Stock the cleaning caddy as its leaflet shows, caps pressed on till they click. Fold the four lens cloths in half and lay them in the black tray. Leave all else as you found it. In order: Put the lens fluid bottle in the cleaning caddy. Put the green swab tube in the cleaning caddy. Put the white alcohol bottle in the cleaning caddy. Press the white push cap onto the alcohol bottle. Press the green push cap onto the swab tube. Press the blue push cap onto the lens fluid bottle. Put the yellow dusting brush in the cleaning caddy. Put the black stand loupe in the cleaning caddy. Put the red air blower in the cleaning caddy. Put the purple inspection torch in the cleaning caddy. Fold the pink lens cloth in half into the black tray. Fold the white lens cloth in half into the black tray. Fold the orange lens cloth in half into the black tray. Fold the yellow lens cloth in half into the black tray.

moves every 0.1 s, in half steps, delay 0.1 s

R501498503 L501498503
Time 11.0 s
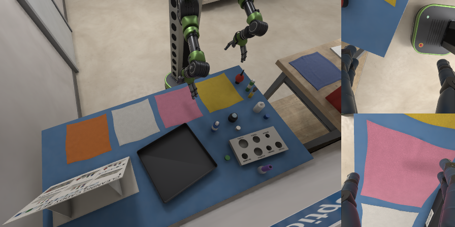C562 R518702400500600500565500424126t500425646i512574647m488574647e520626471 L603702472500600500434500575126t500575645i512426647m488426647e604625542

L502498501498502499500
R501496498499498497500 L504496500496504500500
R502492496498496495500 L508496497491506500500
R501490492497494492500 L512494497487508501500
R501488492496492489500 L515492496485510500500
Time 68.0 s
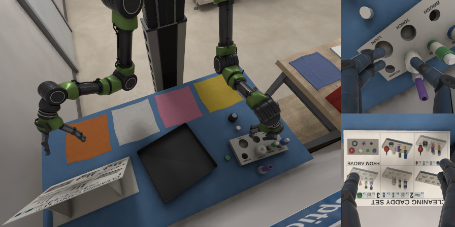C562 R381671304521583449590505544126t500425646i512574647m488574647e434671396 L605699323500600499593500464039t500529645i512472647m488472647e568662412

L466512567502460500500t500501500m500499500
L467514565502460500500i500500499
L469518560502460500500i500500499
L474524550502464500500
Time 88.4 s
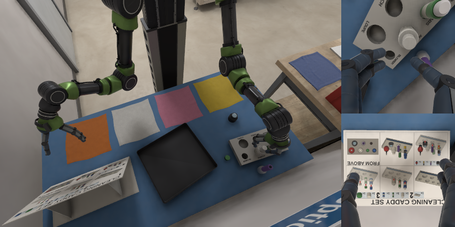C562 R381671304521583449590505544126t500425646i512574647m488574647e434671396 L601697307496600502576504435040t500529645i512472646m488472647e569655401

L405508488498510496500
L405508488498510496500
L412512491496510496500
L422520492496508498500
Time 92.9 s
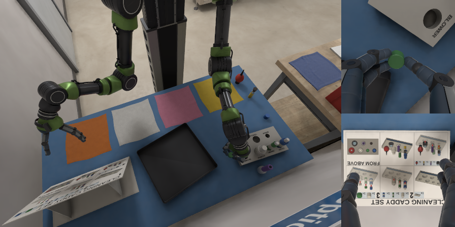C562 R381671304521583449590505544126t500425646i512574647m488574647e434671396 L572707302500600500569500428019t500517645i512481646m488482646e558656402

L529406510
L551420514500498500500
L571438518500496502500
L587462519
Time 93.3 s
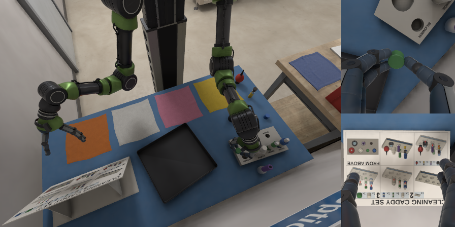C562 R381671304521583449590505544126t500425646i512574647m488574647e435671396 L580693304500600500570500429019t500517645i512481646m488482646e561656401

L595478522502494502500
L599490522
L599494522502494500500
L599496522500494500500
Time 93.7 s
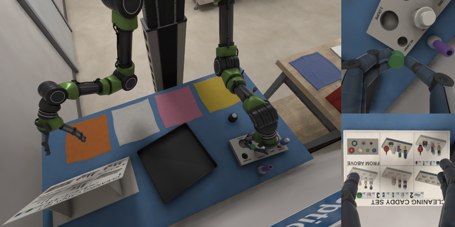C562 R381671304521583449590505544126t500425646i512574647m488574647e434671396 L596690307499600501572501431019t500517645i512481646m488482646e567655401

L599498522500494500500
L601498522500494500500
L601498522
L597498522500496500500
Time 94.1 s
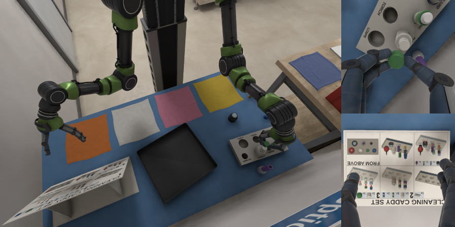C562 R381671304521583449590505544126t500425646i512574647m488574647e434671396 L613690310498600501574502433019t500517645i512481646m488482646e574654402

L593498522500496500500
L577506518500496500500
L559514515500496500500
L533522511
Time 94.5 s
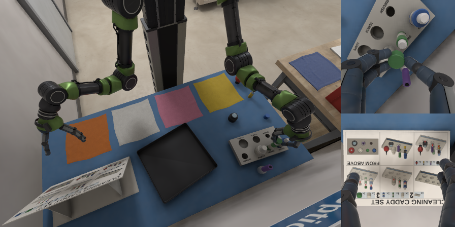C562 R381671304521583449590505544126t500425646i512574647m488574647e434671396 L627691313498600501576502435019t500517645i512481646m488482646e580653402

L515522507
L504516502
hold
hold
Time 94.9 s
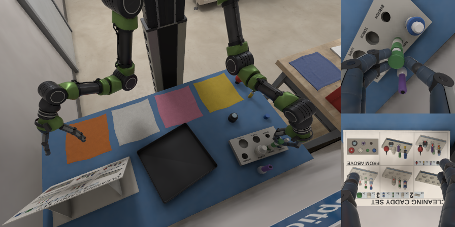C562 R381671304521583449590505544126t500425646i512574647m488574647e434671396 L629694314498600501576502435019t500517645i512481646m488482646e581653402

hold
L500502504
L500506504
L498510504
L500510502
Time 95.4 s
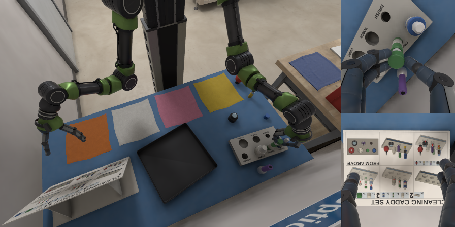C562 R381671304521583449590505544126t500425646i512574647m488574647e434671396 L628695314498600501576502435019t500517645i512481646m488482646e581653403

L500512502
L500512502
L500512502
L500512502
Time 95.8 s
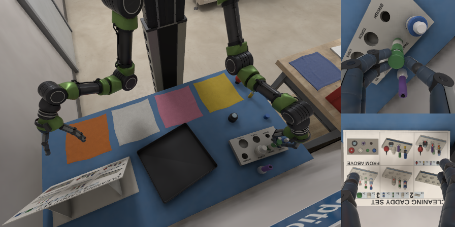C562 R381671304521583449590505544126t500425646i512574647m488574647e434671396 L628698314498600501576502435019t500517645i512481646m488482646e581653403

L500512502
L502512504
L502512504
L502510502
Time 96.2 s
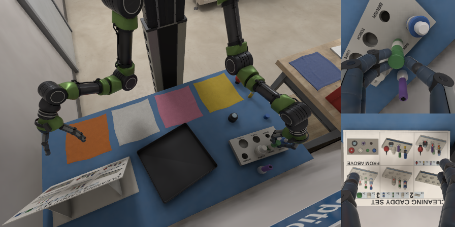C562 R381671304521583449590505544126t500425646i512574647m488574647e434671396 L628700314498600501576502435019t500517645i512481646m488482646e581653403

L500506502
Li500507498m500507498
L500506504500500502500t500492498m500508498
Lt500491497i500508497m500509497
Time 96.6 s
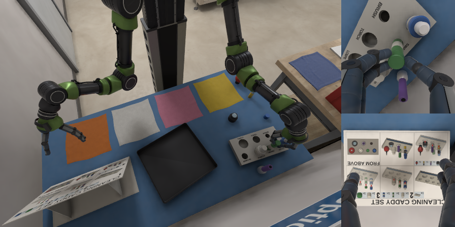C562 R381671304521583449590505544126t500425646i512574647m488574647e434670396 L628700313498600501576502435018t500517645i512482646m488482646e581653403

hold
Li500508498
Lt500483493i500513495m500514495
L502508504t500474487i500520492m500521492
L502510504t500473486i500522491m500523491
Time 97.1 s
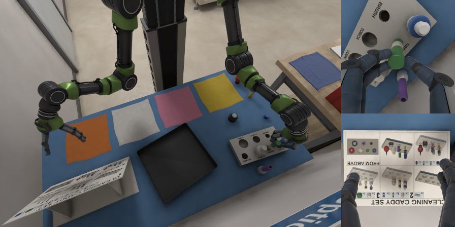C562 R381671304521583449590505544126t500425646i512574647m488574647e434671395 L628700314498600501576502435017t500517644i512482645m488483646e581653403

L502512504
L500514504i500523491
L500516504
L500518504
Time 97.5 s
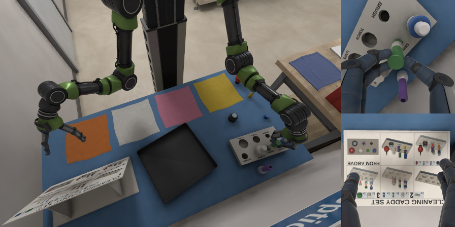C562 R381671305521583449590505544126t500425646i512574647m488574647e434670395 L628700313498600500576502435015t500515644i512482645m488483646e581653403

L502520506
L502522506
L502524506
L500526506t500474486i500521492m500522491
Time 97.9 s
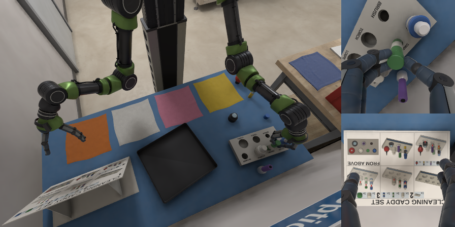C562 R381671305521583449590505544126t500425646i512574647m488574647e435670395 L628701313498600500576502435015t500515644i512482645m488483646e581653403

L499528508
L499528508
hold
hold
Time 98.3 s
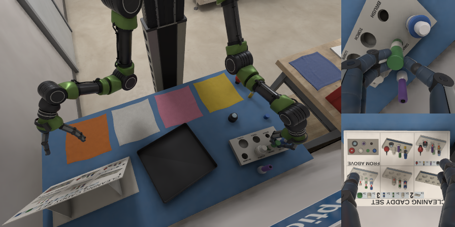C562 R381671305521583449590505544126t500425646i512574647m488574647e435670395 L628701313498600500576502435015t500514643i512481645m488483646e581653403

L499522508t500476488i500521492m500521491
L499518508t500478489i500520493m500520492
L500514506t500479491i500519494m500519493
L500512506t500480491i500518494m500518493
L502508506t500481492i500517494m500517494
L502504506
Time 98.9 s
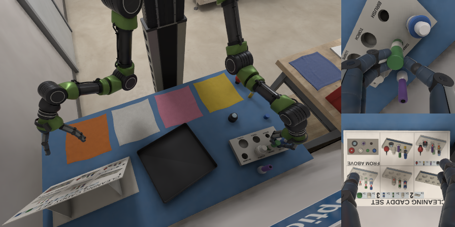C562 R381671304521583449590505544126t500425646i512574647m488574647e434671395 L628701313498600501576502435015t500515643i512481646m488483646e581653403

L502502506t500481492
L500498504i500516495m500516494
L500496504
L500492504
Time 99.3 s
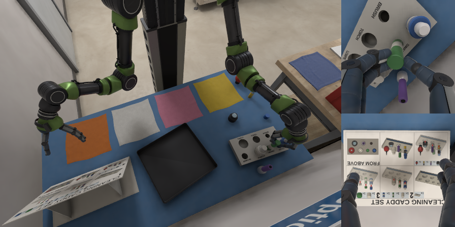C562 R381671304521583449590505544126t500425646i512574647m488574647e434671395 L628701314497600501576503435016t500515644i512481646m488483646e581653403

L502490502
L502488502
L502490502
hold
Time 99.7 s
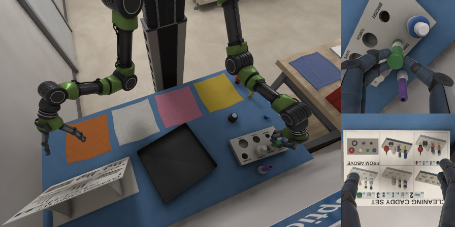C562 R381671304521583449590505544126t500425646i512574647m488574647e434671395 L628700314498600501576503435016t500515644i512481646m488482646e581653403

Lt500482492
hold
hold
L500502502
L500504502
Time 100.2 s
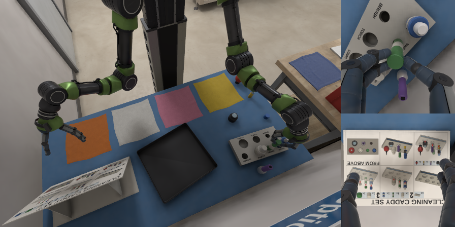C562 R381671304521583449590505544126t500425646i512574647m488574647e434671395 L629699314498600501576502435016t500515644i512481646m488482646e581653403

L500506502
L500508502
hold
hold
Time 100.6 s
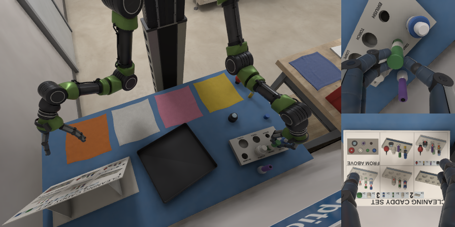C562 R381671304521583449590505544126t500425646i512574647m488574647e434671396 L628700314498600501576503435016t500515644i512481646m488482646e581653403

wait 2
Lt500491497i500508498m500508498
Lt500501500i500501500m500501500
Lt500501500i500499500m500499500
Lt500502500i500497500m500498500
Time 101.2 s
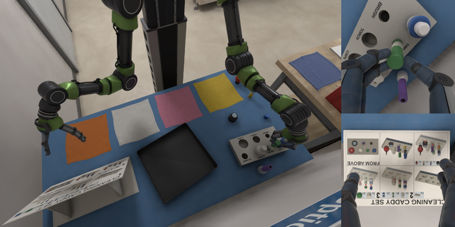C562 R381671304521583449590505544126t500425646i512574647m488574647e434670396 L628700314498600501576502435019t500517644i512480647m488481647e581653403

Lt500503500i500496500m500496500
Lt500509501i500492500m500492500
Lt500511501i500491500m500490500
Li500495500m500493500
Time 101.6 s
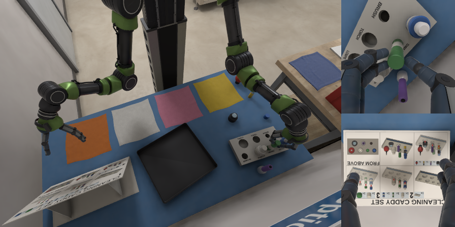C562 R381671304521583449590505544126t500425646i512574647m488574647e434671395 L628700313498600501576502435030t500523645i512474647m488476647e581653403

Lm500497500
hold
hold
Lt500501501
hold
Lt500501500
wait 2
L500490502
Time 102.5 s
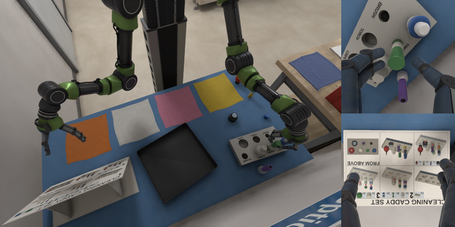C562 R381671304521583449590505544126t500425646i512574647m488574647e434671396 L628700314498600501576502435042t500530645i512471647m488471647e581653403

L500480502
L500464502
L502454506
L508454527500496500500
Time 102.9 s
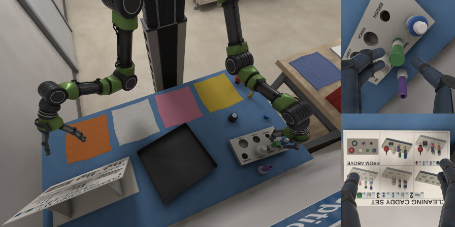C562 R381671304521583449590505544126t500425646i512574647m488574647e434671396 L628697313498600501576502435042t500530645i512471647m488471647e581653403

L514464551500492498500
L520484578500486498500
L523498590500484498500
L524506598500482500500
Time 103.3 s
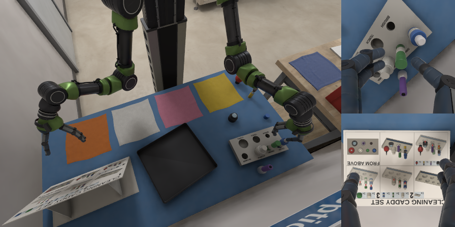C562 R381671304521583449590505544126t500425646i512574647m488574647e434671396 L631692324499600500580501440042t500530645i512471647m488471647e580658409

L526508600500482500500
L526510600500482500500
L526512598500482498500
L524514598500482498500
